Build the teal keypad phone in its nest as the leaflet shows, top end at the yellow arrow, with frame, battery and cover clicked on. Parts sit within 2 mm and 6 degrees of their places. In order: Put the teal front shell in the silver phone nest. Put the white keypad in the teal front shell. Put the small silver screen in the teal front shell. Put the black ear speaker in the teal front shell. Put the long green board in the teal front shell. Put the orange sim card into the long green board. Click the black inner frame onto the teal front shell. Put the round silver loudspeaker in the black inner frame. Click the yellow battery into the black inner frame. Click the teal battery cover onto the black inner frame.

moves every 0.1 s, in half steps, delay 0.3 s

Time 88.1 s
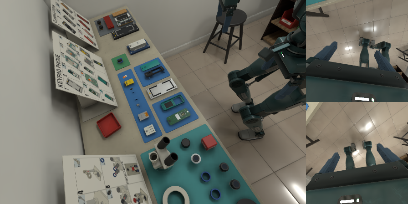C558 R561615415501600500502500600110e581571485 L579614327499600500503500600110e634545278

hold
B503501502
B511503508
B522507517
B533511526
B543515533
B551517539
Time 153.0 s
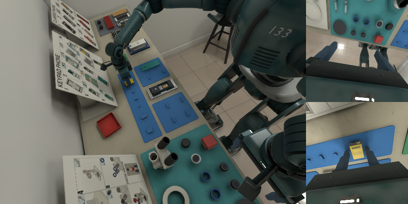C558 R441666386501600500461500592046e488592441 L544614263499600500462500593110e615546240

hold
hold
hold
hold
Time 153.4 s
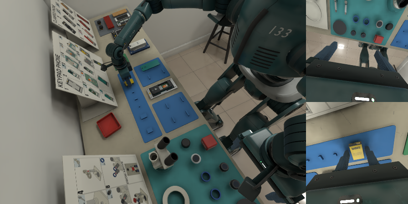C558 R441667386501600500461500592042e488593441 L544614263499600500462500593110e615546240

hold
R500494500
R502486499
R514470497
R529460492
R558468483
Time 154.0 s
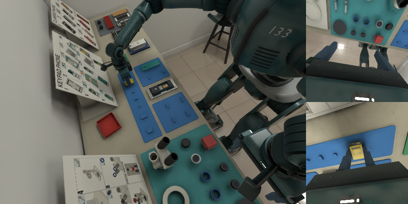C558 R441666386501600500461500592033e488592441 L544614263499600500462500593110e615546240

R585488476
R599498472
R601500473
R601502471
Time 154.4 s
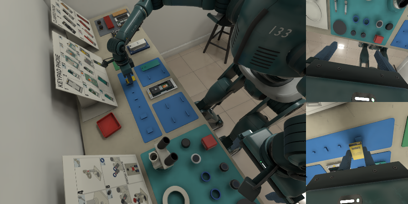C558 R448659384500600500461500592033e489590444 L544614263499600500462500593110e615546240

R601502471
R597502473
R588502477
R568508481
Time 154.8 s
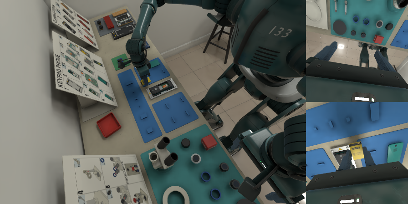C558 R469659378500600500461500592033e491590448 L544614263499600500462500593110e615546240

R542514487
R521512493
hold
hold
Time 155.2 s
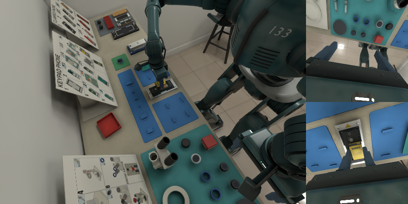C558 R487660373500600500461500592033e490591446 L544614263499600500462500593110e615546240

hold
R498504501
R498508501
R501510502
R500508500
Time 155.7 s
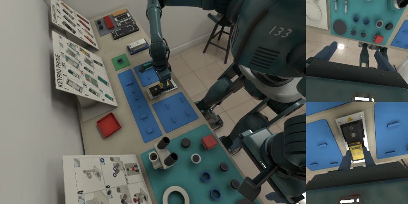C558 R490661372500600500461500592033e490592446 L544614263499600500462500593110e615546240

R500504500
hold
hold
R500500500500500500506
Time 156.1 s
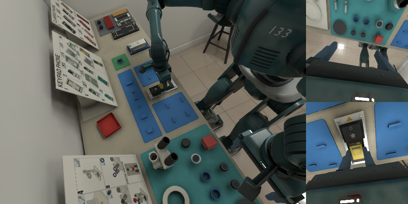C558 R490663373501600500461500592033e490593446 L544614263499600500462500593110e615546240

hold
hold
hold
hold
hold
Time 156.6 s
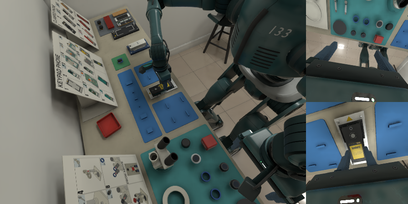C558 R490663372501600500461500592039e490593446 L544614263499600500462500593110e615546240

R500498500500500500470
R500496500
R500496500
hold
R500502500
R500504500
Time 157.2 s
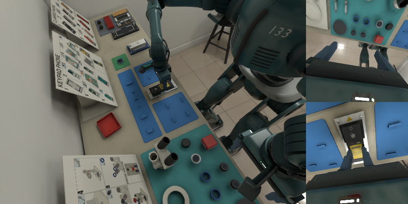C558 R490663372501600500461500592023e490593446 L544614263499600500462500593110e615546240

R500504500
R500504500
hold
R500502500
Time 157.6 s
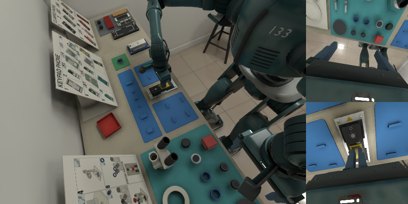C558 R490663372501600500461500592009e490593446 L544614263499600500462500593110e615546240

hold
hold
R500508500
R500514500
R500520500
R500524500
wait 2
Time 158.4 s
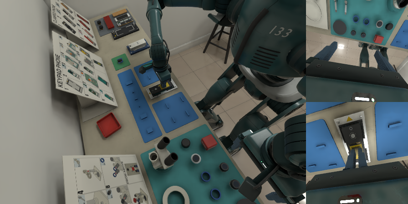C558 R490663372500600500461500592009e490593445 L544614263499600500462500593110e615546240

R500504500
R498486505499500498504
R487478527
R475478554498500501518
